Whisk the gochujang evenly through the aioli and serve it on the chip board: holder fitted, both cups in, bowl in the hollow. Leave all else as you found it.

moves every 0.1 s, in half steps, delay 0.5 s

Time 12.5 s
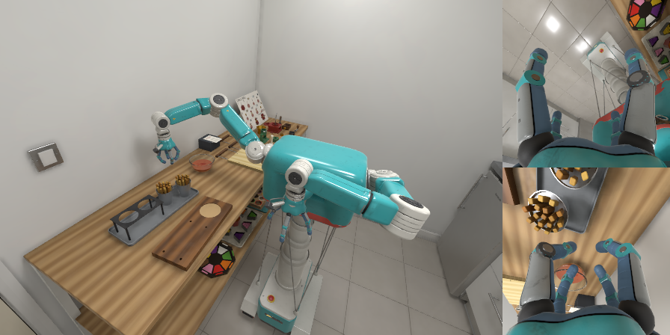C532 R406647502504600506443497582041t500473623i527500623m500527623r473500623e462584534 L542639394500600500410500544126t500573623i573500623m500427623r427500623e606597360

B449520520
B453519520
B457518521
B461517521
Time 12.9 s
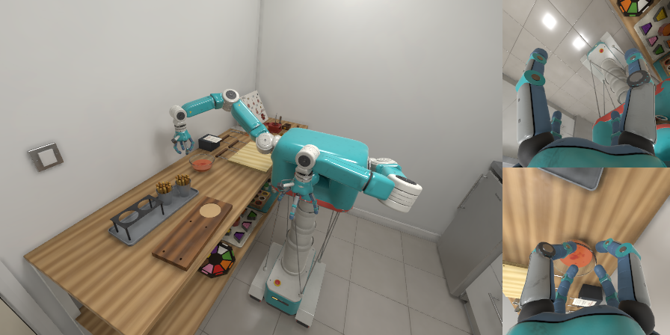C532 R419647528504600506443497582041t500473623i527500623m500527623r473500623e475584560 L554639419500600500410500545126t500573623i573500623m500427623r427500623e617597385

B465517521
B470516521
B476516521
R500498500 B481516521
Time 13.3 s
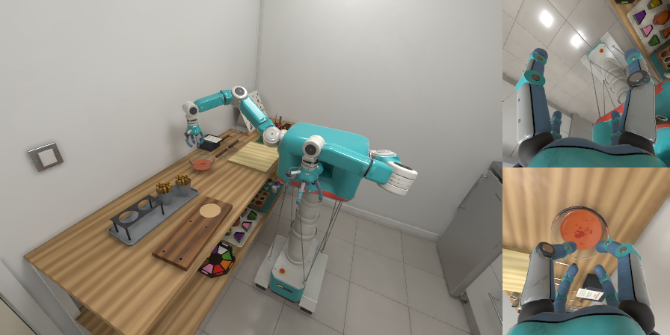C532 R428647546504600506444497583041t500473623i527500623m500527623r473500623e486584581 L562639436500600500411500545126t500573623i573500623m500427623r427500623e627597406

B485516521
B490515521
hold
R499498498 L498500499 B493515509
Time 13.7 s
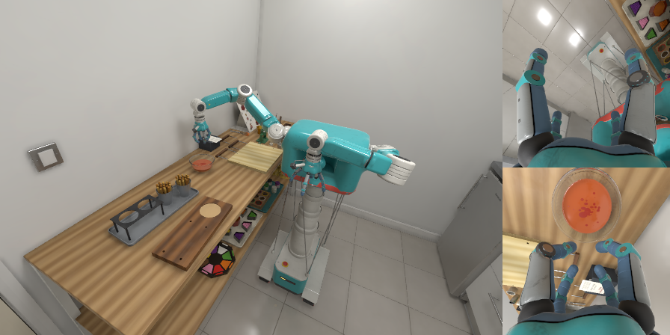C532 R435647562504600506444497583041t500473623i527500623m500527623r473500623e493584595 L570639452500600500411500545126t500573623i573500623m500427623r427500623e634597419

L497500497 B480516488
B466514483
B455511484
B447509478
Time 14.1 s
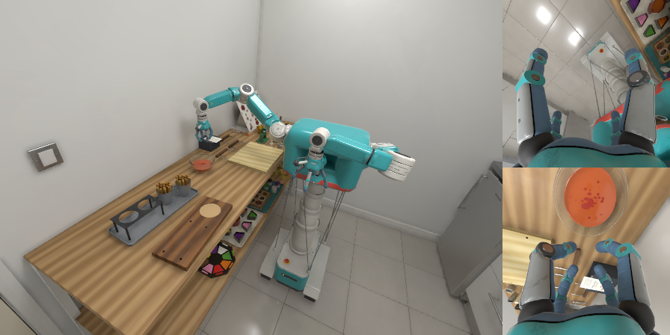C532 R438647565504600506443497582041t500473623i527500623m500527623r473500623e495584600 L573639456500600500410500544126t500573623i573500623m500427623r427500623e638597426

R496500495 B444508472
R499500502 B446507470
B450504473
B460503477
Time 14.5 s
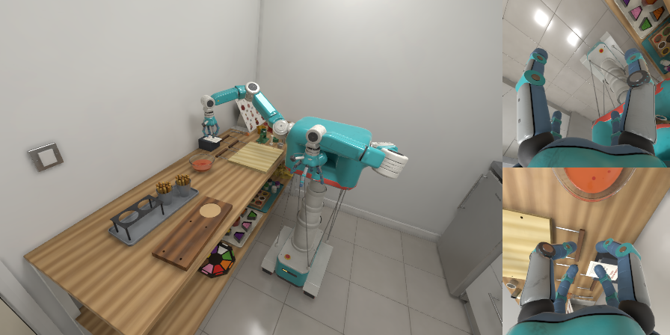C532 R447647589505600506450497587041t500473623i527500623m500527623r473500623e506584615 L573639469500600500414500552126t500573623i573500623m500427623r427500623e636597431

B473502484
B488502498
R497498490
hold
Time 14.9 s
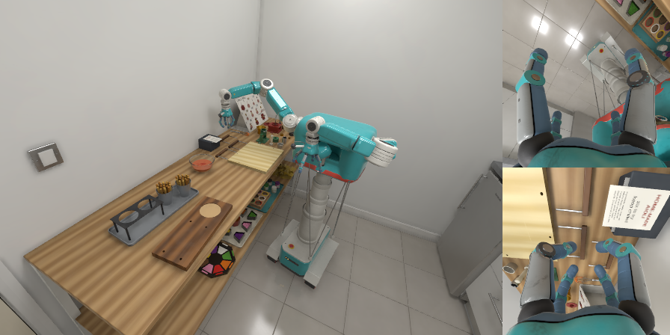C532 R469647629505600505461497592041t500473623i527500623m500527623r473500623e530584648 L579639495500600500421500562126t500573623i573500623m500427623r427500623e636597449

hold
hold
hold
hold
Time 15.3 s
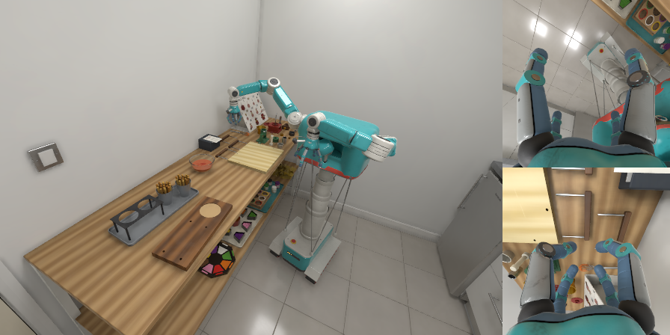C532 R478647644505600505465497594041t500473623i527500623m500527623r473500623e542584663 L582639505500600500424500565126t500573623i573500623m500427623r427500623e637597459

hold
hold
hold
R500504521 B500500500
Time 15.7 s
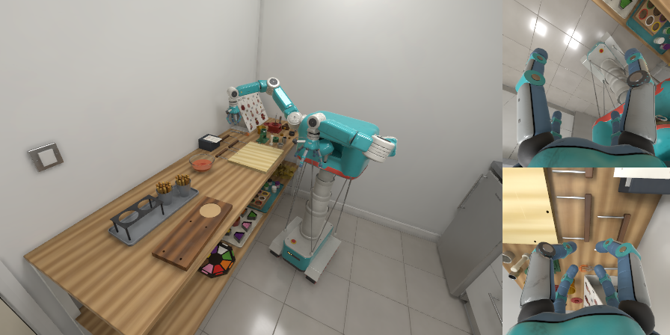C532 R477647643505600505465497594041t500473623i527500623m500527623r473500623e542584663 L582639505500600500424499565126t500573623i573500623m500427623r427500623e637597459

R499514544
R501522571
R500528590
R498532603
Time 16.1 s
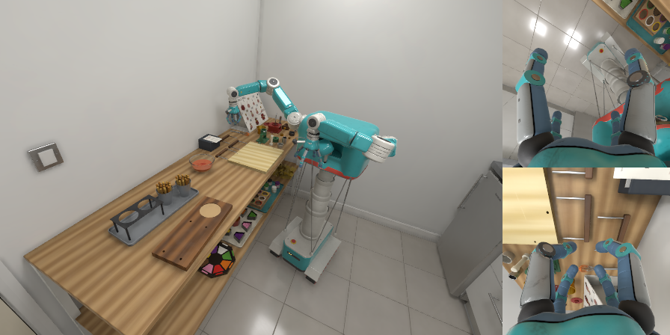C532 R477647643505600505465497594041t500473623i527500623m500527623r473500623e542584663 L582639504500600500424500565126t500573623i573500623m500427623r427500623e637597459

R498534609
R498536611
R500536609
R499532601
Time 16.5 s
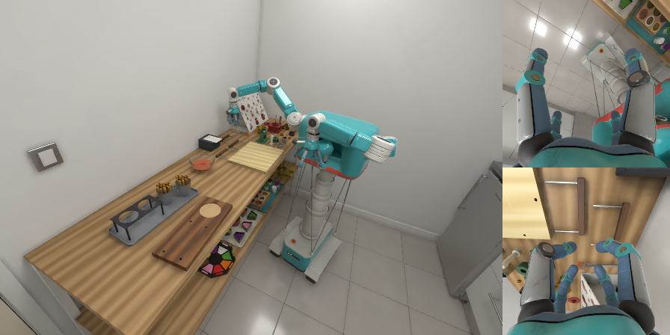C532 R476651654506600505465497594041t500473623i527500623m500527623r473500623e543584664 L581639504500600501424500565126t500573623i573500623m500427623r427500623e637597459

R498526589
R499520567
R500512542502502501500
R500504521
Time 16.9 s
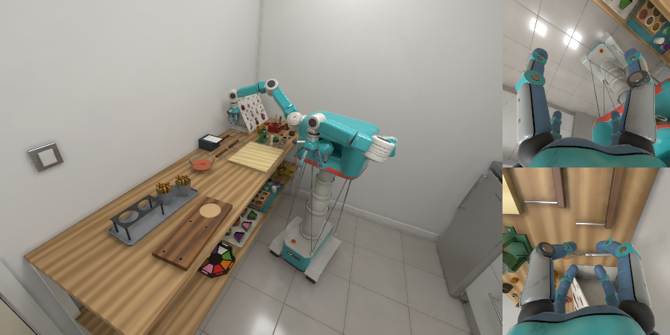C532 R476659678506600505465498594041t500473623i527500623m500527623r473500623e542586665 L581639504500600501424499565126t500573623i573500623m500427623r427500623e637597459

R500498506500500500500
R500498500
hold
hold
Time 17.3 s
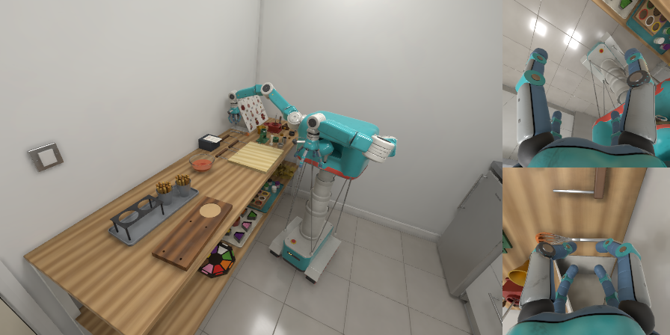C532 R475665695505600505466497594041t500473623i527500623m500527623r473500623e537592665 L581639504500600501424500565126t500573623i573500623m500427623r427500623e637597459

hold
R501520504
R502544506500502500500
R502566506500504500500
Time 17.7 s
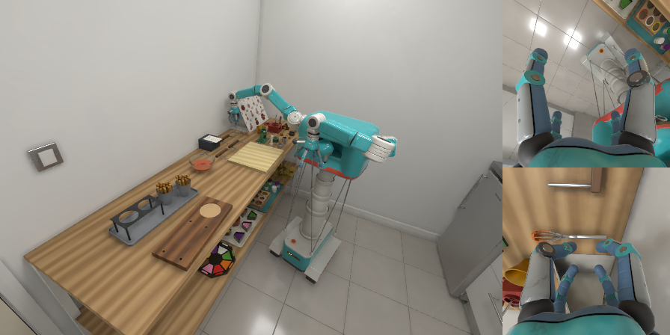C532 R475666697505600505466497594041t500473623i527500623m500527623r473500623e535594664 L581639504500600501424500565126t500573623i573500623m500427623r427500623e637597459

R500578506
R500572506
R502558506
R503542503
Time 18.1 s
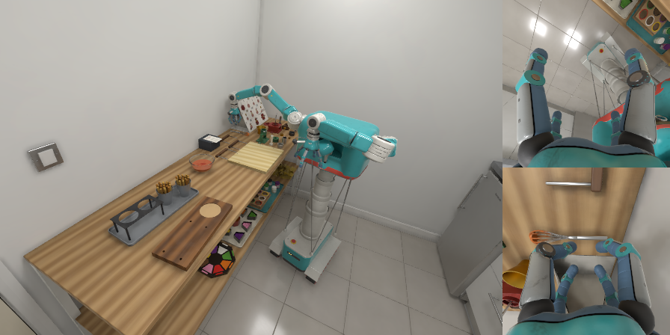C532 R475667697505600505466497594041t500473623i527500623m500527623r473500623e535594664 L582639504500600501424499565126t500573623i573500623m500427623r427500623e637597459

R503528503
R502514501
hold
Ri501500501
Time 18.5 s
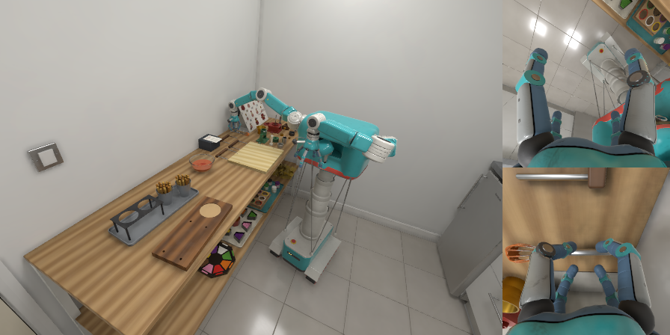C532 R475685698506600505468497595041t500473623i527500623m500527623r473500623e529600662 L581639504500600501424500565126t500573623i573500623m500427623r427500623e637597459

hold
Rt500503500i498500501m500496500r504500500
R504502505t500511500i490500501m500488500r512500500
R506498506
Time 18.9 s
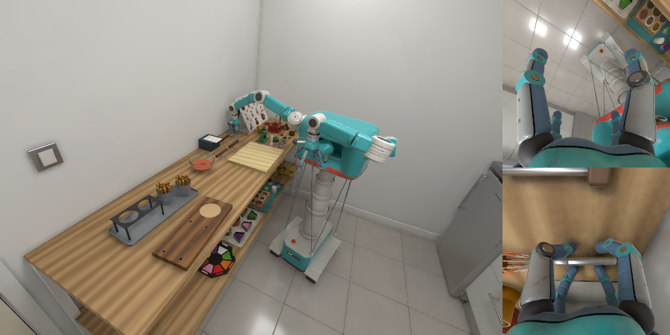C532 R475689699505600505468497595041t500473623i527500622m500527623r473500623e526603660 L582639504500600501424499565126t500573623i573500623m500427623r427500623e637597459

R506498506t500512500i489500501m500488500r512500500
Rt500508500i489500500m500494500r506500500
Rt500499500i495500500m500494500
Rt500503498i497500498m500495497r505500497
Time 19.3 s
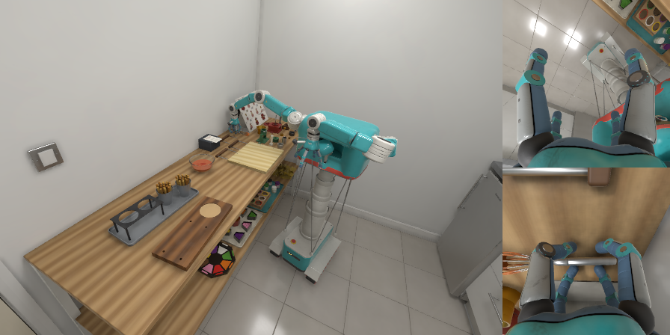C532 R475689699505600505468497595039t500474623i527500622m500526623r474500623e526603660 L582639504500600501424499565126t500573623i573500623m500427623r427500623e637597459

Rt500508495i491500494m500487493r514500493
Rt500514493i484500490m500481489r520500489
Rt500514493i482500490m500480489r520500489
R500496500m500481489
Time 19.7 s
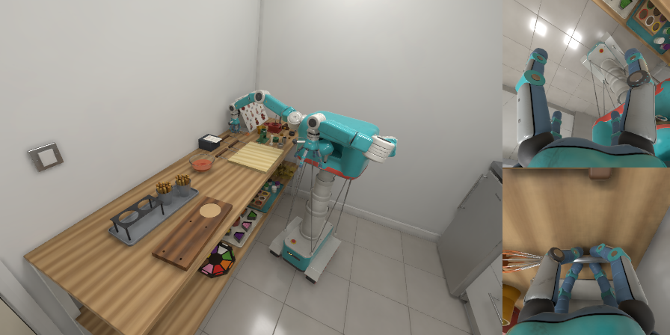C532 R476689700505600505468497595018t500485624i516500624m500516624r483500624e526603660 L582639504500600501424499565126t500573623i573500623m500427623r427500623e637597459

hold
R500492500
R500474500500502500500
R499450496e516474504
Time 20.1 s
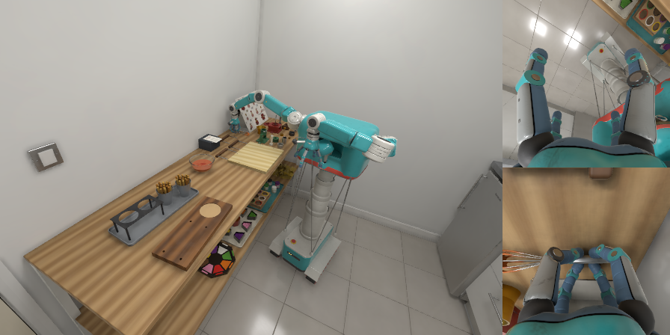C532 R476690700506600505468497595015t500486622i515500622m500514623r486500623e526603660 L581639504500600501424500565126t500573623i573500623m500427623r427500623e637597459

R496428487499498502500e525462507
R489418472497494503500e535460510
R478428440494490508500
R469446411493484512500
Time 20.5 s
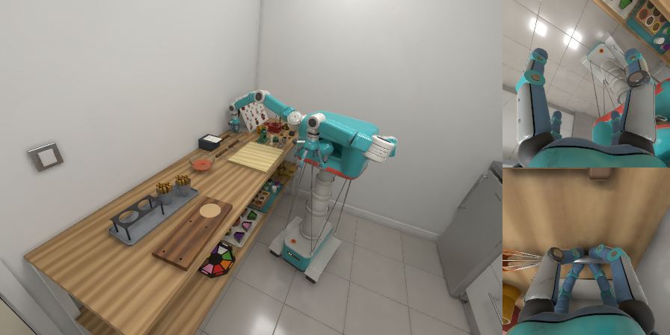C532 R476688700506600505468497595014t500486622i514500622m500514623r486500623e526602660 L581639504500600500424500565126t500573623i573500623m500427623r427500623e637597459

R462456397493480517500
R459458391491480517500
R460460389491478517500
R460460389493478519500
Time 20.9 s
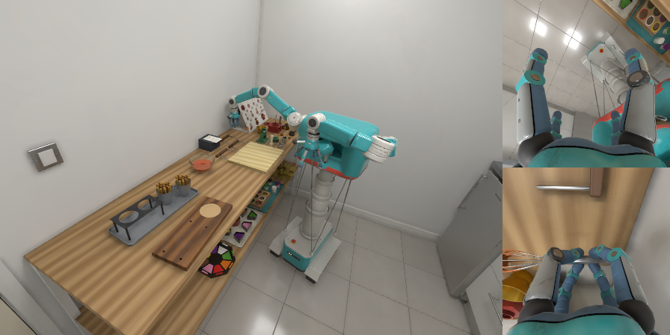C532 R474673694503600504466497594014t500486622i514500622m500514623r486500623e532595662 L581639504500600500424500565126t500573623i573500623m500427623r427500623e637597459

R460460389493480519500
R460460389493480519500
R462462388494478521500
R464460388496478520500
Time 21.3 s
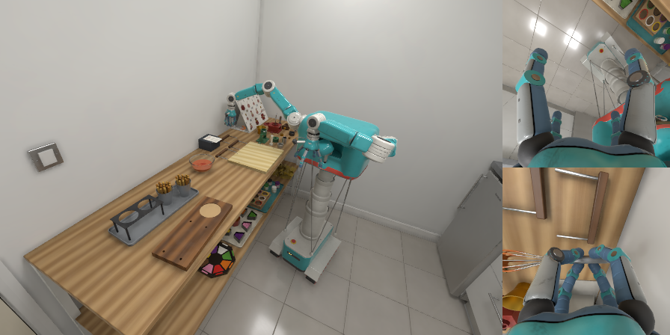C532 R465663671491600498452498588014t500486622i514500622m500514623r486500623e538588663 L581639504500600500424500565126t500573623i573500623m500427623r427500623e637597459

R468458387496480520500
R469460386496480520500
R471460385498480521500
R473460385498480521500
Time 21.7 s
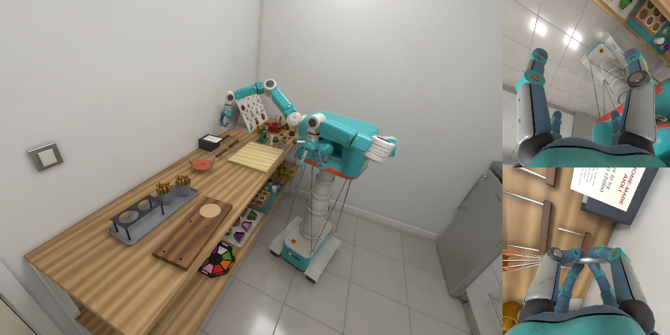C532 R457656649479597492441494581014t500486622i514500622m500514623r486500623e538586662 L581639504500600500424500565126t500573623i573500623m500427623r427500623e637597459

R477460384498480521500
R480460385501482523500i484499492m499481489r519499489
R480460385501482523500
R481460382501482523500
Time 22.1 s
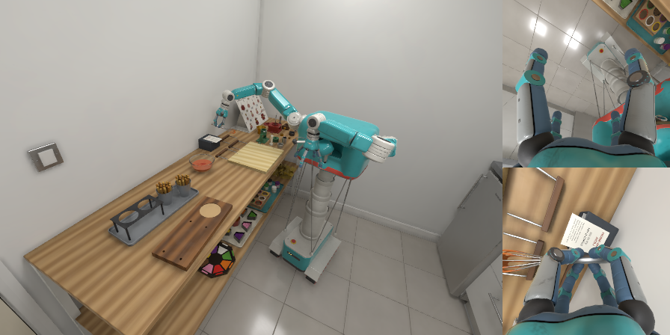C532 R449646621465592484429485569014t500486622i514500622m500514623r486500623e534588660 L581639504500600500424500565126t500573623i573500623m500427623r427500623e637597459

R481460382501482523500e441550445
R480460385503484522500e446542433
R482462393503484522500e454534430
R485468404502486520500
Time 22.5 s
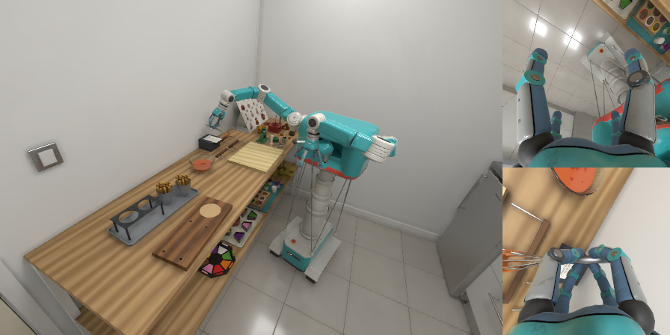C532 R444637595452585478424472558014t500486622i514500622m500514623r486500623e525594655 L581639504500600500424500565126t500573623i573500623m500427623r427500623e637597459

R489474430503490516500
R495482456503494510500
R498490480
R501496496499498502500
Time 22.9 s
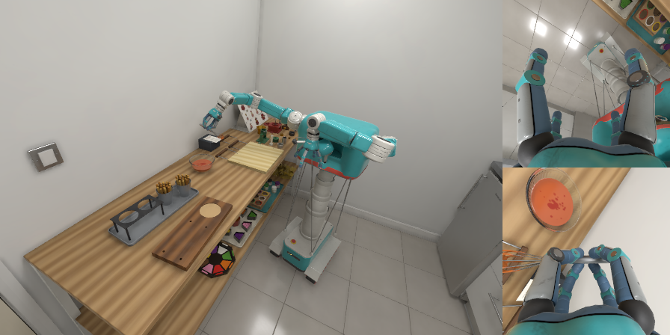C532 R439630572443578473422460549014t500486622i514500622m500514623r486500623e512605643 L581639504500600500424500565126t500573623i573500623m500427623r427500623e637597459

hold
hold
hold
R489510493498500507500
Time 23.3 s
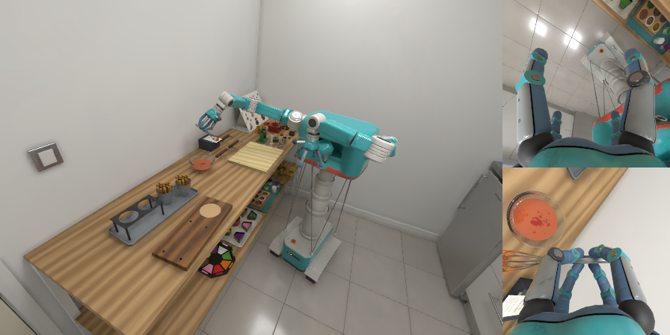C532 R437624555437571469424450542014t500486622i514500622m500514623r486500623e506609630 L581639504500600501424500565126t500573623i573500623m500427623r427500623e637597459

R478524484493502517500
R462542472487502527500i484499491m499481488r519499489
R454556464485500532500i484499491m499481488r519499489
R457572467487500531500i484499492m499481489r519499489
